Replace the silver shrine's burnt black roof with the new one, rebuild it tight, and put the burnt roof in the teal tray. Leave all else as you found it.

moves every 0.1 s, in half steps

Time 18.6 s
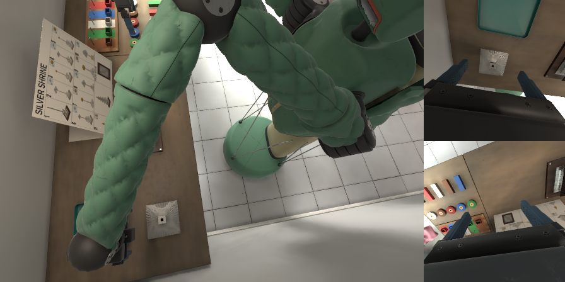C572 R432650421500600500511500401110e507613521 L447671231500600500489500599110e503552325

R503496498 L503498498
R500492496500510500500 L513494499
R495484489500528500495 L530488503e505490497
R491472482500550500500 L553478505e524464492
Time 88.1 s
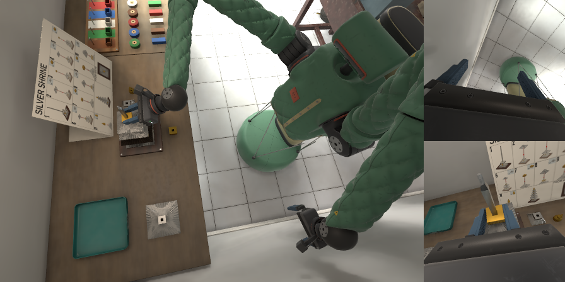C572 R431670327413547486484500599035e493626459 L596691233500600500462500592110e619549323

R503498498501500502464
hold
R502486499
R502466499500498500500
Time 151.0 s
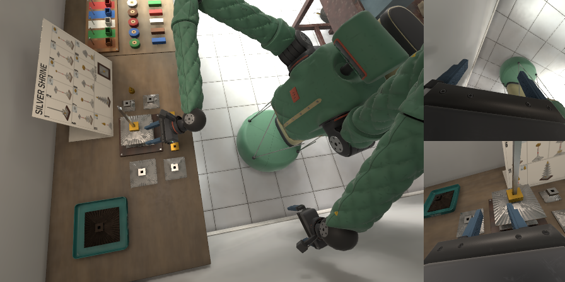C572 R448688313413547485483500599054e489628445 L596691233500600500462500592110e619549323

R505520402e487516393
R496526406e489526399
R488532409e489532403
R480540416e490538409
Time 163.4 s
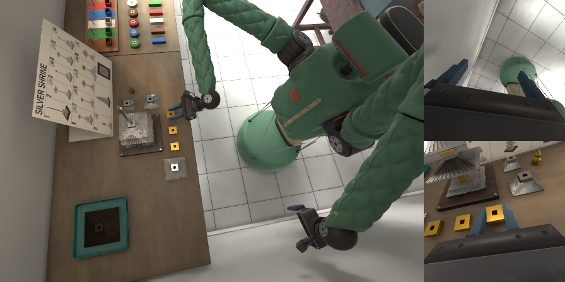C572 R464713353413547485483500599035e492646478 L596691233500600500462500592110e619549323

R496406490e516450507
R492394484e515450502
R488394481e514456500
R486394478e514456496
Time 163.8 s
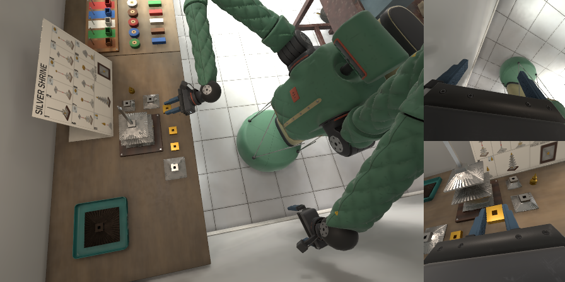C572 R462693351413547485483500599035e496635479 L596691233500600500462500592110e619549323

R483394477e514456492
R481394477e511458488
R477394474e510460486
R473398472e509464480
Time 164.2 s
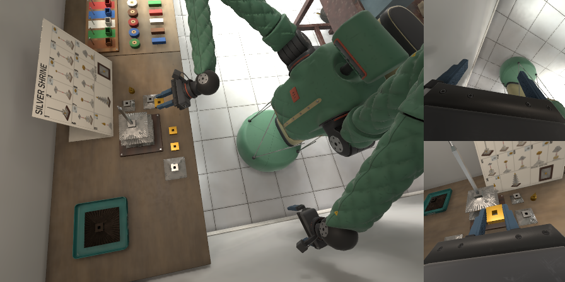C572 R458674347413547485483500599035e499625478 L596691233500600500462500592110e619549323

R469400470e507466477
R464402468e505468471
R459404464e502470466
R451412460e498474459
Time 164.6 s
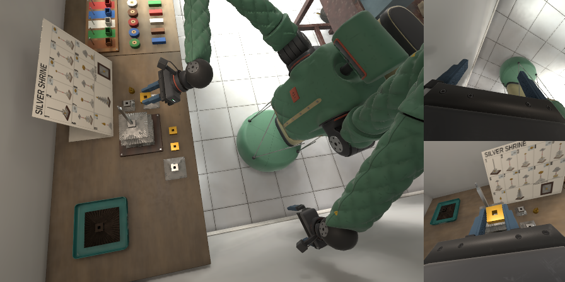C572 R449651339413547485483500599035e501617473 L596691233500600500462500592110e619550323

R445424457e494480452
R435448453e488492446
R429470455e482502445
R448500469499500503500
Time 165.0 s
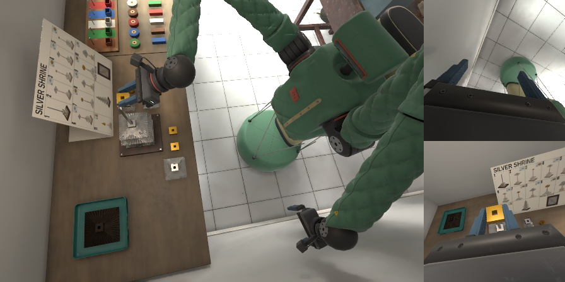C572 R435640330413548485483500599035e500614463 L596691233500600500462500592110e619549323

R472518482
R491518494
hold
hold
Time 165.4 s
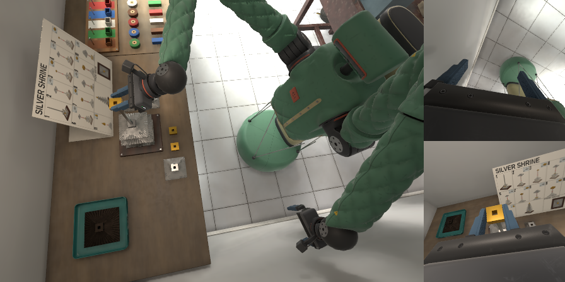C572 R431643327413547485483500599035e498616460 L596691233500600500462500592110e619549323

hold
R501510497
R501522497
R501532497
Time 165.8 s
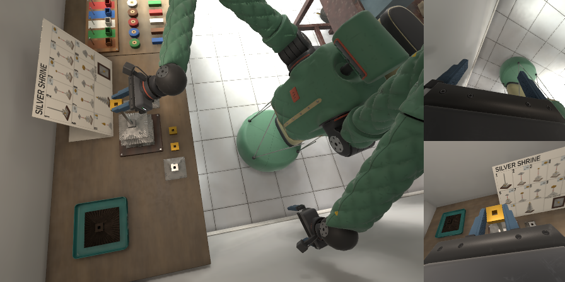C572 R431644327413547485483500599035e497617460 L596691233500600500462500592110e619549323

R502536499e490518492
R503548501e489520493
R503558498e484528493
R501578497e480538491
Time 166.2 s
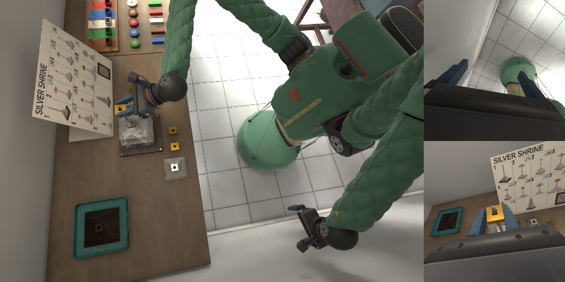C572 R431656327413547485483500599035e495620460 L596691233500600500462500592110e619549323

R502590499e479544492
R502594499e478546490
R503582498e479542489
R503562498e484534489
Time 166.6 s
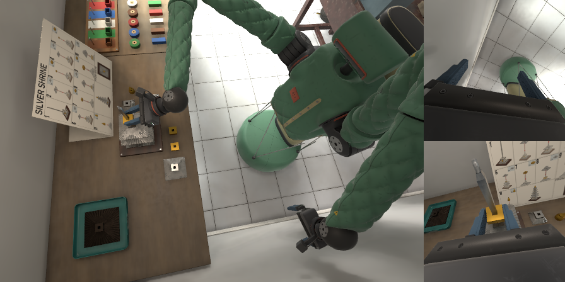C572 R431673327413547485483500599035e492629459 L596691233500600500462500592110e619549323

R502536499
R502514499
R502502499
hold
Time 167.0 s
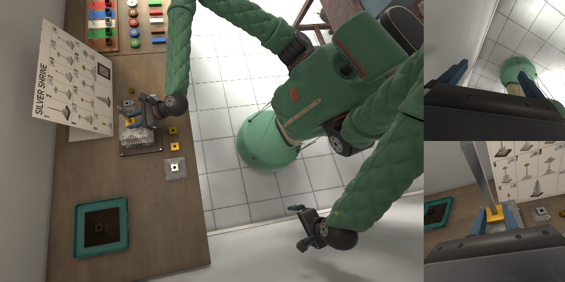C572 R431681327413547485483500599035e491631459 L596691233500600500462500592110e619549323

hold
R502498499500500500519
hold
hold
hold
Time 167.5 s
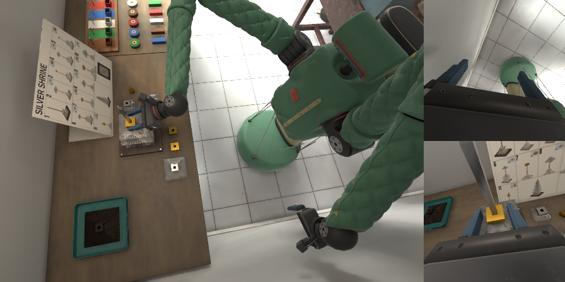C572 R431681327413547485483500599054e491631459 L596691233500600500462500592110e619549323

R513490501
R531484504
R550478501
R570476494e505482490
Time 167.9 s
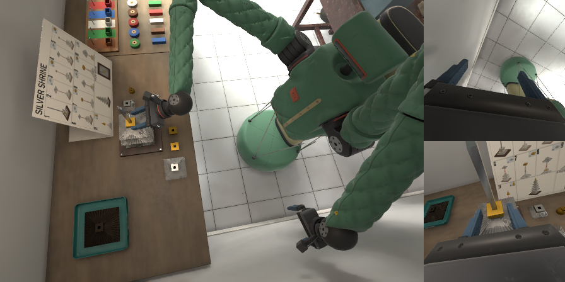C572 R436679328413547485483500599054e491630460 L596691233500600500462500592110e619549323

R581486475e501478468
R582504451e492488439
R576522433e486498417
R571532425e484506406
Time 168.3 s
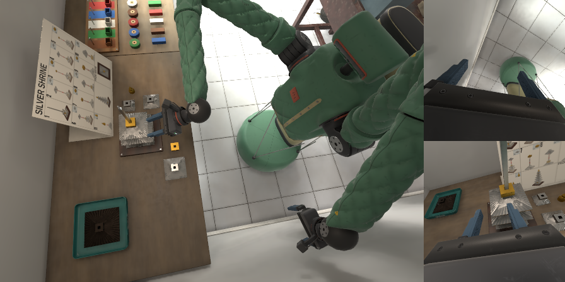C572 R453679319413547485483500599054e491626450 L596691233500600500462500592110e619550323

R569538422e484512399
R564544422e486518398
R559548425e488522401
R559554425e490528398
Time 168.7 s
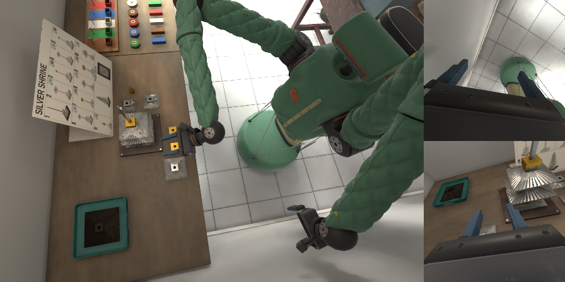C572 R466689302413547485483500599054e488628429 L596691233500600500462500592110e619549323

R551560430e493532405
R542568439e493542413
R524564455e492546434
R502550477499500498500e492540465
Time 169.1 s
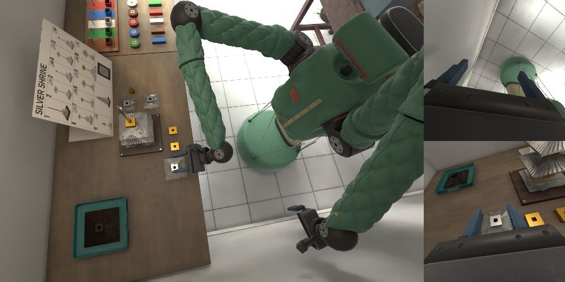C572 R474703289413547485483500599054e487635411 L596691233500600500462500592110e619549323

R493532493
R496512500
hold
hold
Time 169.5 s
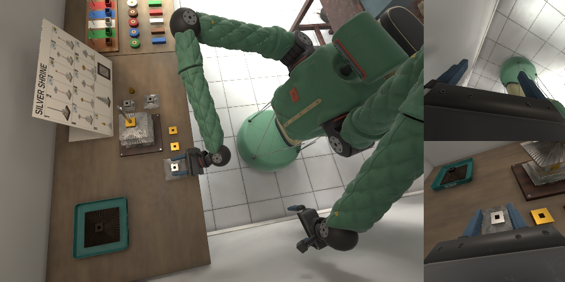C572 R473708288413547485483500599054e487638409 L597691233500600500462500592110e619549323

R501496502
hold
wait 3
R500496504
hold
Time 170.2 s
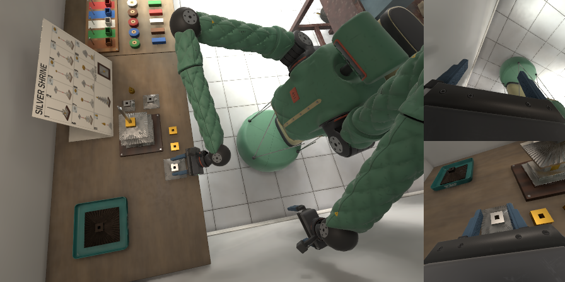C572 R473708288413547485483500599054e487638409 L596691233500600500462500592110e619550323

hold
hold
R499506503
R500516504
R500522504
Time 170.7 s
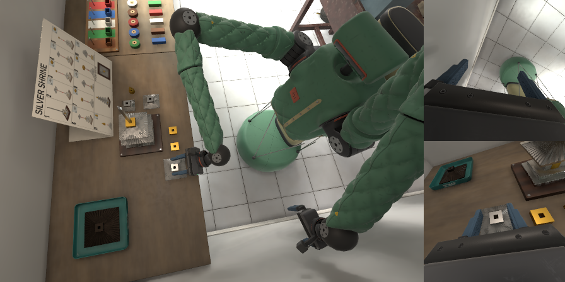C572 R473710289413547485483500599054e486639410 L596691233500600500462500592110e619550323

R500520504
R499512503
R501502502501500502460
R503496501501500502460
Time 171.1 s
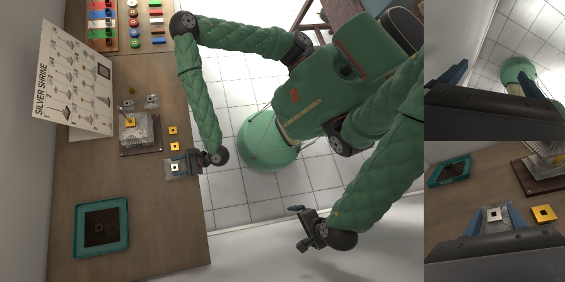C572 R473713289413547485483500599054e486641409 L596691233500600500462500592110e619550323

R503496501500500500460
R501498502500500500465
hold
hold
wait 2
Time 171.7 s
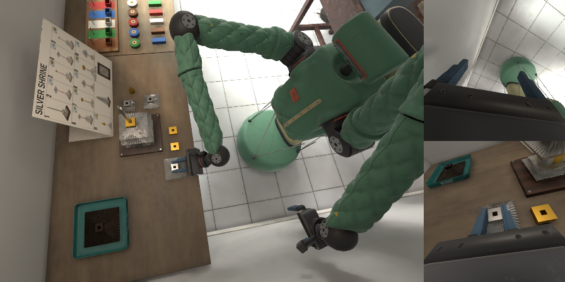C572 R473713289413547485483500599029e486641409 L596691233500600500462500592110e619550323

R501478502e503488501
R499456503
R493428504
R485408510e507462533
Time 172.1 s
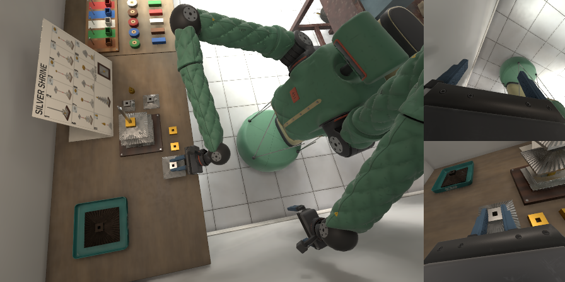C572 R472702289413547485483499599029e487636411 L596691233500600500462500592110e619549323

R476396515e510456539
R473396517e511458540
R471398521e512460542
R467398523e512464542
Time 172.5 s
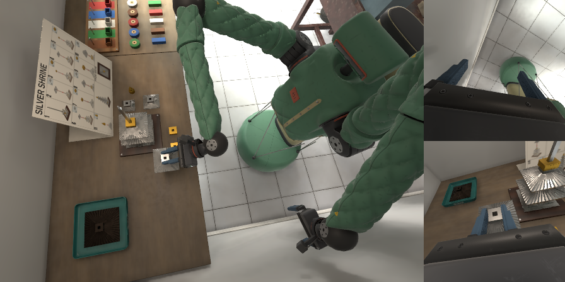C572 R466681293413547485483500599029e490625420 L596691233500600500462500592110e619549323

R465398524e510468543
R463398528e511470545
R462400531e513470544
R459402533e512476542
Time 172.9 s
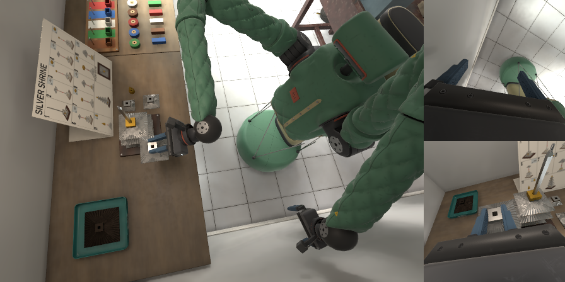C572 R457660299413547485483500599029e493617430 L596691233500600500462500592110e619549323

R460406537e510480543
R455408542e510484546
R453414546e510488546
R447418552e509492549
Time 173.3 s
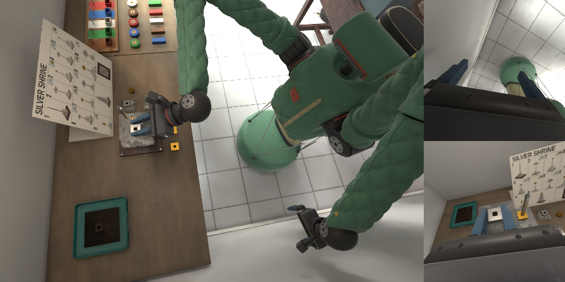C572 R447642308413547485483500599029e496612440 L596691233500600500462500592110e619549323

R447432559e507500552
R443444567e504506556
R441472572e499518559
R444496573e497528559
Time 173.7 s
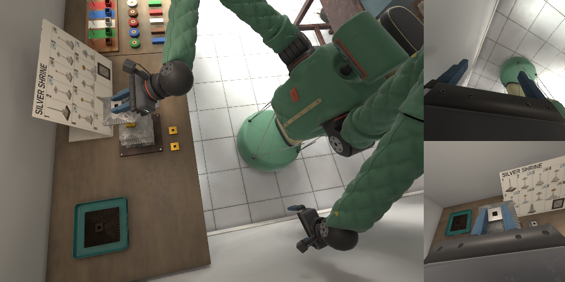C572 R435633322413547485483500599029e498612454 L596691233500600500462500592110e619549323

R465520550e492530540
R484528527e491526520
R495518508e492516503
hold
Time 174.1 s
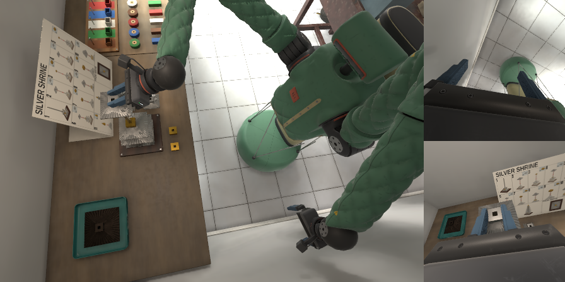C572 R430638328413547485483500599029e498617460 L596691233500600500462500592110e619550323

hold
R504496500
hold
hold
R505498497
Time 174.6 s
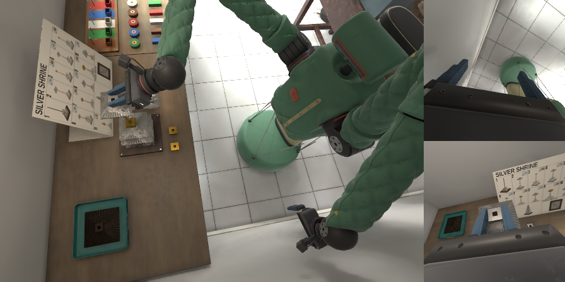C572 R430638328413547485483500599029e498616460 L596691233500600500462500592110e619550323

hold
R505496497
hold
hold
hold
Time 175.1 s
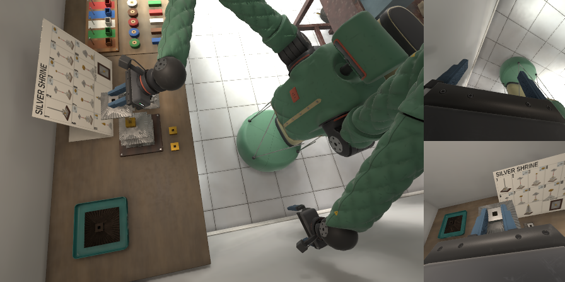C572 R431638327413547485483500599029e498616460 L596691233500600500462500592110e619550323

R502508499
R501520497
R502530499
R502534499
